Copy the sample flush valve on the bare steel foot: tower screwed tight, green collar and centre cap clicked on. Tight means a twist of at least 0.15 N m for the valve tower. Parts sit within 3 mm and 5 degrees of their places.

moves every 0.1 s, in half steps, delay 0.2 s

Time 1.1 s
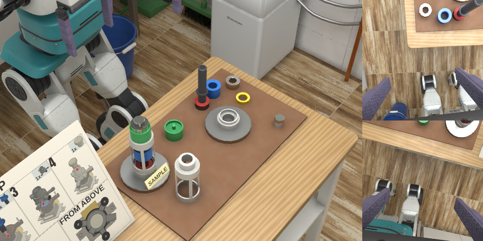C549 R436733524500600500442500419128e372679487 L501742576500600500442500419128e510688650

hold
B504500502
B516500508
B531500515
B545501522
B553501526
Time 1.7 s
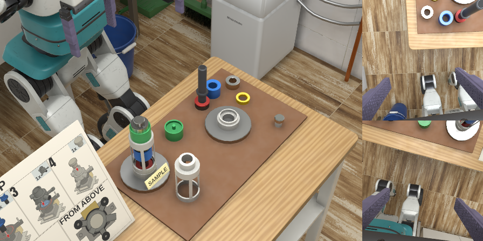C549 R440733523501600500443500418128e375679485 L504742576500600500443500418128e512688649

B556502527
B554502526
B548501524
B537500519
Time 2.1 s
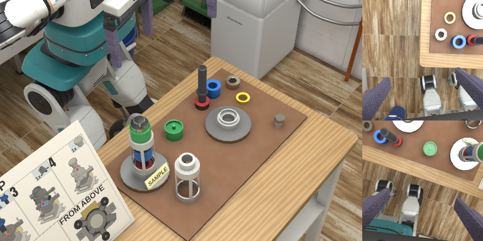C549 R463733515500600500449500414128e403679472 L523742572500600500449500414128e527688646

B522500511
hold
hold
hold
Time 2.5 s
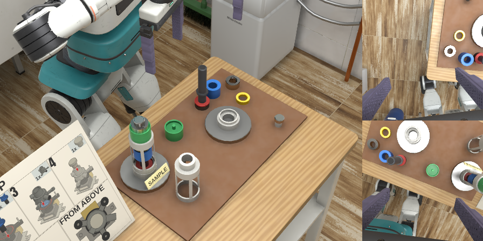C549 R483734509500600500454500411128e424679464 L540742569499600500454500411128e538688644

hold
hold
hold
hold
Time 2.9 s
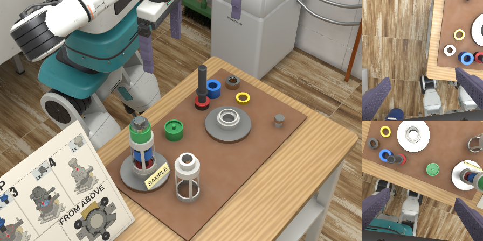C549 R482733509500600500454500411128e424679464 L539742570500600500454500411128e538688644

R512510506500508500460 L513500515
R525522515500518500460 L527498535
R535532522500526500460 L539498553
R541538525500532500500 L545496559
R544542525500534500460 L541496552
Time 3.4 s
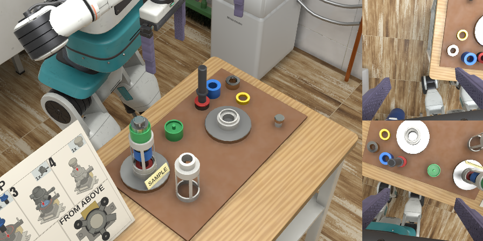C549 R485736511500600500448500415128e427678465 L542742573500600500454500411128e538689647

R544542525502534499460 L530498540
R544542525502534499466e541490525 L518500522
R544542525499532498500
R545540527499532498500 L500500500
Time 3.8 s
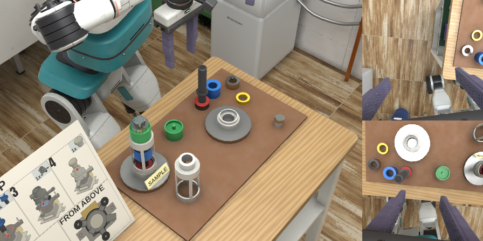C549 R494745516499600500428500430057e437677468 L550741585500600500454499411128e537693656

R543540527501532497500
R536532521502528499500
R527524515502520499500
R515514507
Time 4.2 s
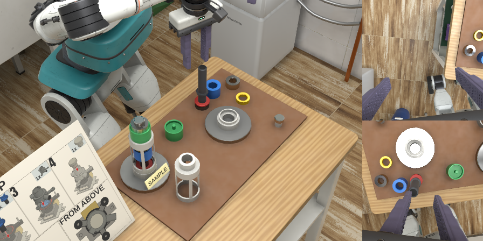C549 R504754522500600500413499450044e447676475 L551741585500600500454500411128e537693657

R504504502499504498500
hold
hold
R499530498
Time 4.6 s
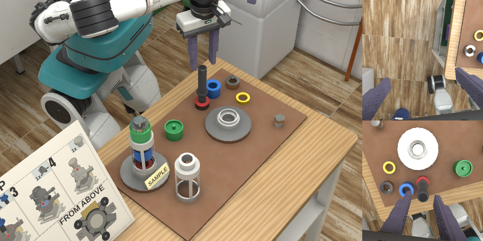C549 R507757524500600500409500459044e451677477 L551741585500600500454500411128e537693657

R499558498
R499558498e514516495
R500538500e509508499
R498520501e504504499
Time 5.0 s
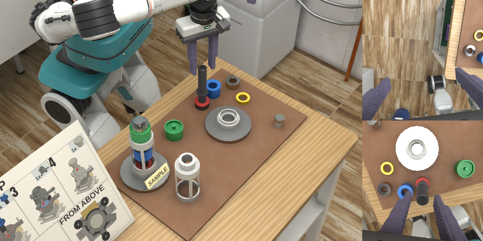C549 R507763524500600500409500459044e452679476 L551741585500600500454500411128e537693657

hold
hold
hold
R500498500500500500460
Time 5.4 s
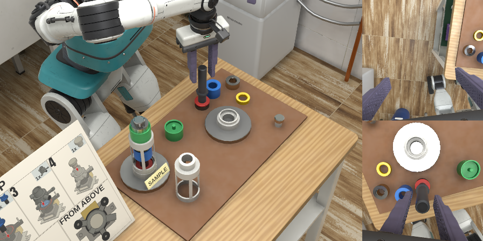C549 R507769524500600500409500459044e454680476 L551741585500600500454500411128e537693657

R500498500500500500460
R500500500500500500460
R500500500500500500466
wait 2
R500488500500502500500
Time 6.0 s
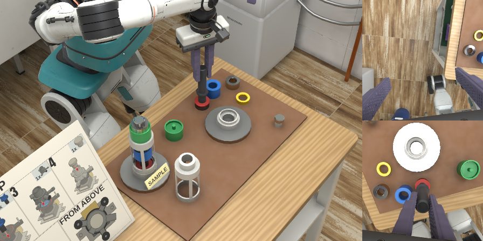C549 R507769524500600500409500459023e454680476 L551741585500600500454500411128e537693657

R500466500500506500500
R505444497500510500500
R511430488500514500500
R525436473500516500500
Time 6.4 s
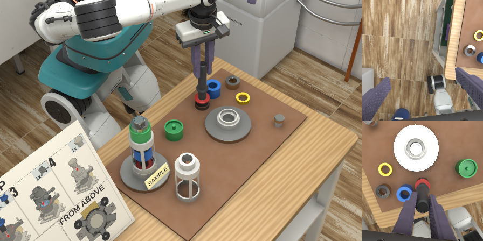C549 R507764524500600500407500462023e453679476 L551741585500600500454500411128e537693657

R540460453500516500500e498496504
R553486439500516500500e508506502
R557504434500516500500e519516499
R551514443500514500500
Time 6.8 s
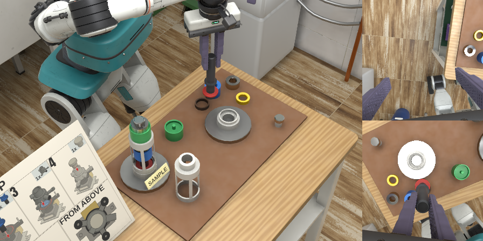C549 R514752516500600500404500473023e450676477 L551741585500600500454500411128e537693657

R539516454499512498500
R526510470499508498500
R513504486
hold
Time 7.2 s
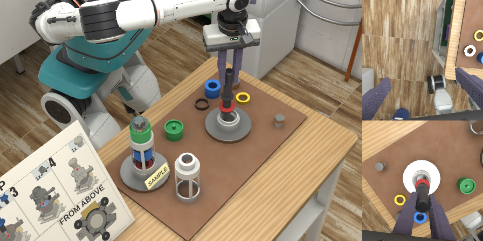C549 R524755505500600501401500483023e455680476 L551741585500600500454500411128e537693657

hold
hold
hold
hold
R498498501
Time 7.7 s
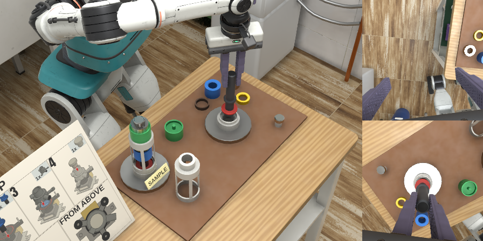C549 R525755504500600501401500484023e455681476 L551741585500600500454500411128e537693657

hold
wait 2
R500510500
R499520498
R501526497
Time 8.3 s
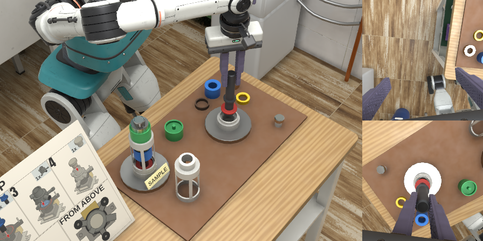C549 R525755504500600501401500484023e455681476 L551741585500600500454500411128e537693657

R502526499
R500526500
R500524500
R500518500
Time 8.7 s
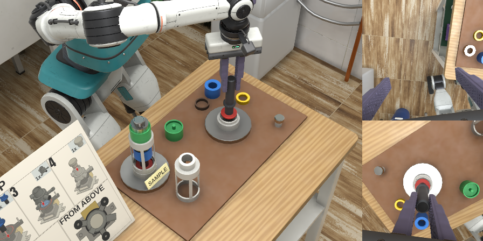C549 R525760504500600501401500484023e456683476 L551741585500600500454500411128e537693657

R500512500
R500506500
R500504500
hold
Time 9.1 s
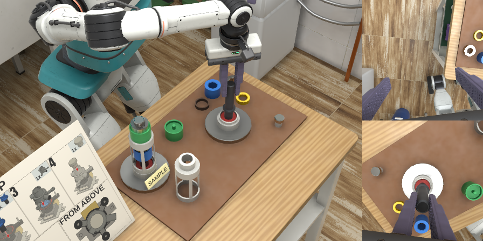C549 R525764504500600501401500484023e456685475 L551741585500600500454500411128e537693657

hold
R500504500500500500540
R500504500500500500540
R500504500500500500540
R500504500500500500540
R500504500500500500534
R500500500
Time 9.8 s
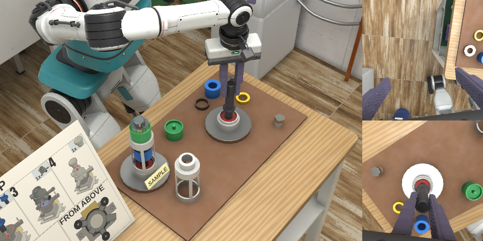C549 R525764504500600500401500484033e457685475 L551741585500600500454500411128e537693657

hold
hold
hold
hold
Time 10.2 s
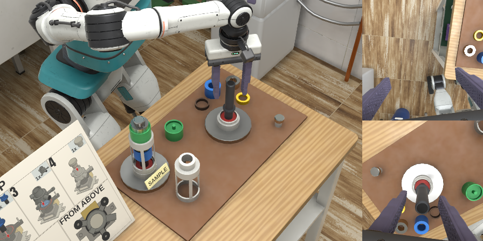C549 R525765504500600500401500484064e457685475 L551741585500600500454500411128e537693657

R499490503500504500500
R498472504500512500500e494480512
R494462519500522500500
R487466545500530500500
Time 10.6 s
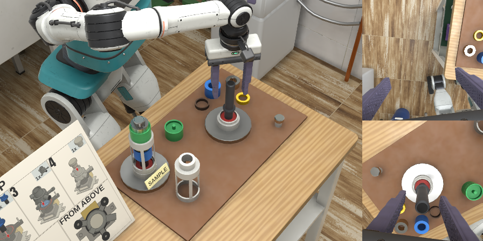C549 R525764504500600500401500485067e456684475 L551741585500600500454500411128e537693657

R481486564500532500500
R480514570500532500500
R481536564500534500500
R484548557500534500500
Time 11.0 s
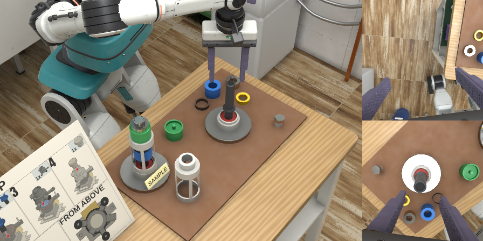C549 R522758513500600500400500505067e456678480 L551741585500600500454500411128e537693657

R485554552500534500500
R487560548503534501500e524498527
R488564542503532501500e527502528
R488566540500532500500
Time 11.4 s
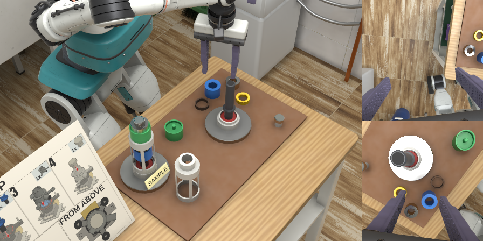C549 R518767526500600499405500531067e460677485 L551741585500600500454500411128e537693657

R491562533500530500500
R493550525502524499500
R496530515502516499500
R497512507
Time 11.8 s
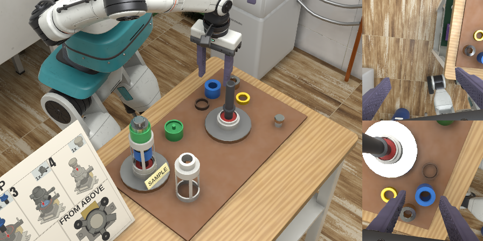C549 R516781534499600500415500553067e466678492 L551741585500600500454500411128e537693657

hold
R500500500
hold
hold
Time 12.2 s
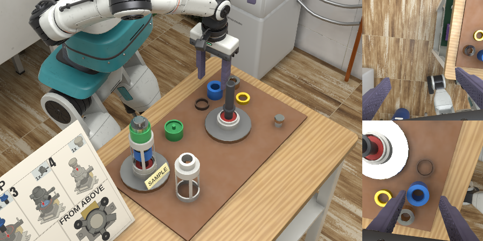C549 R515785536500600500419500559067e468679493 L551741585500600500454500411128e537693657

R515498487500508500500
R530496477500516500500
R530500477500518500500
R522508482500516500500
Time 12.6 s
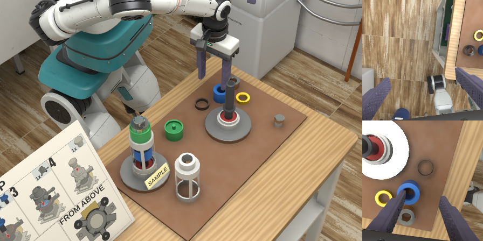C549 R516785535500600500420500560067e468679493 L551741585500600500454500411128e537693657

R512522489500510500500
R505532497
R500530500
R500522500499500498500
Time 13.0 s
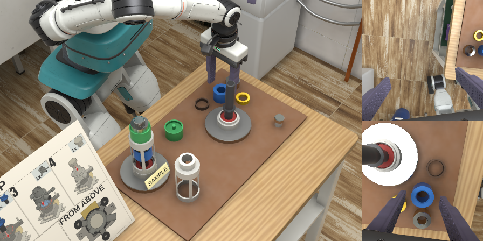C549 R521787531500600501427499569067e470682492 L551741585500600500454500411128e537693657

R500512500
R500504500
hold
hold
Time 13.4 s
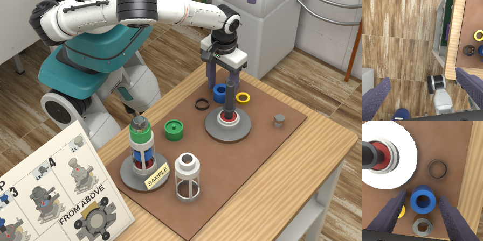C549 R522792531500600500428500569067e471684493 L551741585500600500454500411128e537693657

R500500500500500500460
R500500500500500500460
R500500500500500500460
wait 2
R500500500500500500460
R500500500500500500490
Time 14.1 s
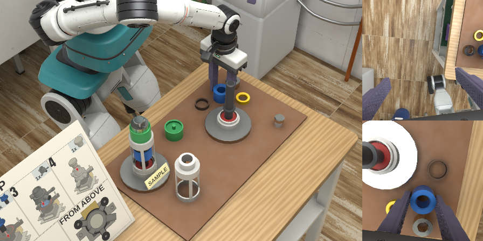C549 R521792531500600500428500569045e471684493 L551741585500600500454500411128e537693657

R500500500500500500490
R500486500500496500490
R500462500500490500500
R500438500500482500500e478472496
R500418500500476500500
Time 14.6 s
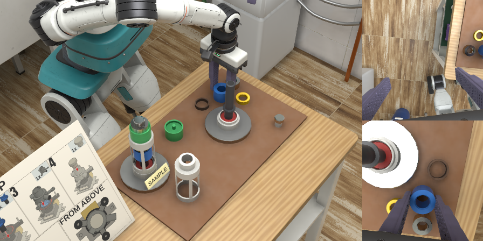C549 R522790531500600500426500567045e471684493 L551741585500600500454500411128e537693657

R501406497500474500500
R500404493501472502500
R502408482499472503500
R505412468498472501500
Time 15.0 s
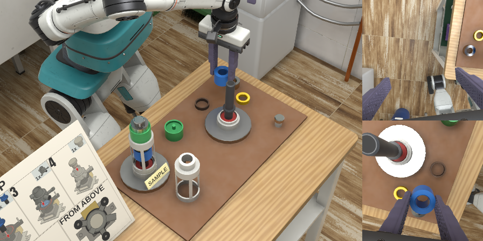C549 R522772531501600500415501553045e465677491 L551741585500600500454500411128e537693657

R504416456500472500500e471484483
R504422446500472500500
R508438434500472500500
R510460420498472501500
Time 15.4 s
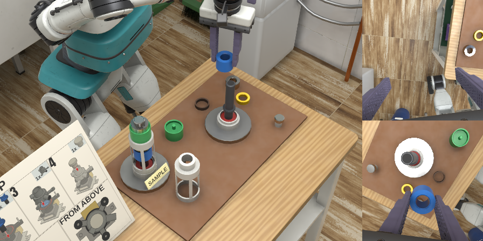C549 R522753523501600500406500533045e458674487 L551741585500600500454500411128e537693657

R510486423498476501500
R508510441498480501500
R504520463498486501500
R501512484
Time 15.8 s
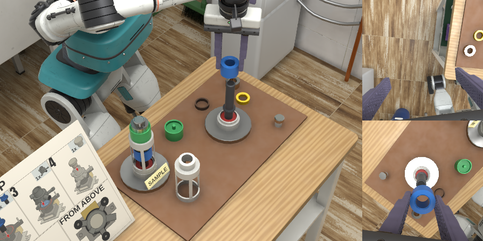C549 R524746507500600501401500514045e454676480 L551741585500600500454500411128e537693657

hold
R500500500499500498500
hold
R500500500
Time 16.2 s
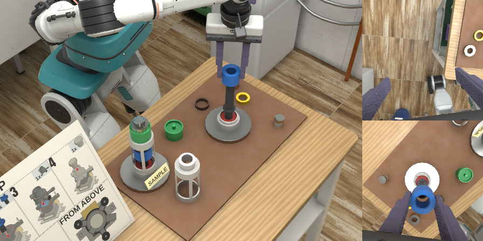C549 R525748504500600500400500510045e454678478 L551741585500600500454500411128e537693657

R501502502
R501508502
R503516501
R500524500
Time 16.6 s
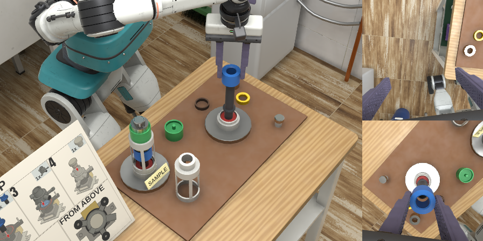C549 R525748504500600500400500510045e454678478 L551741585500600500454500411128e537693657

R500536500e503508498
R500552500e505514494
R500564500e509520492
R500572500e510522490
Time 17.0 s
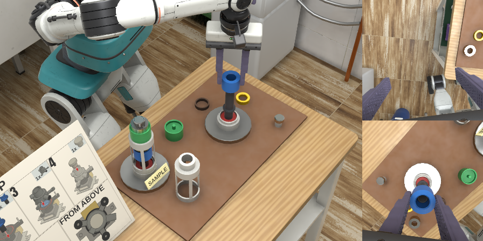C549 R525755504500600500400500510045e455679478 L551741585500600500454500411128e537693657

R500564500e512522492
R500548500e508518494
R500532500e505512497
R500520500
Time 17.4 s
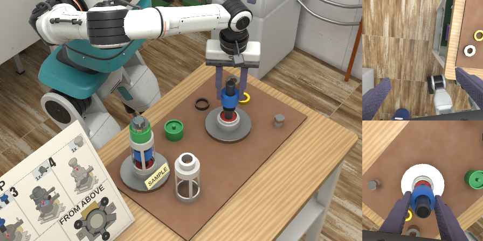C549 R525768504500600500400500510045e457684476 L551741585500600500454500411128e537693657

R500510500
R500504500
hold
hold
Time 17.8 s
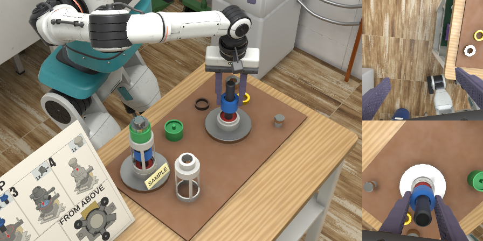C549 R525773504500600500400500510045e458686475 L551741585500600500454500411128e537693657

R500502500500500500515
hold
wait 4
R500484500
R500460500
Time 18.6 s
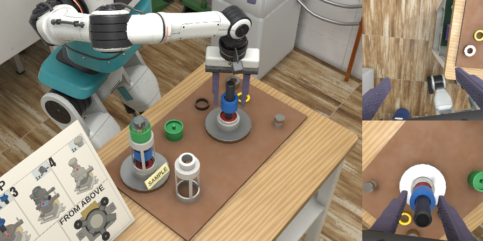C549 R525773504500600500400500510060e458686475 L551741585500600500454500411128e537693657

R501436502
R503416505
R511412519
R521424541e516470540
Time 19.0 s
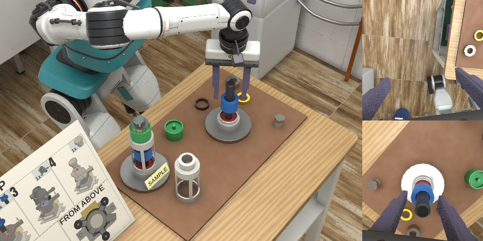C549 R525765504500600500400500510060e457683476 L551741585500600500454500411128e537693657

R529464560e533482548
R535514568e546502546
R534554564e548520538
R529576553e544528528
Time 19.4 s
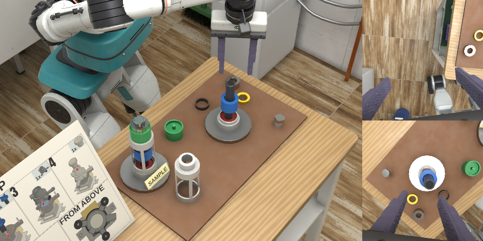C549 R529750512500600500400500510060e460678484 L551741585500600500454500411128e537693657

R522586543e539534522
R518590536e536538517
R515592529e532542512
R510596518e527542508
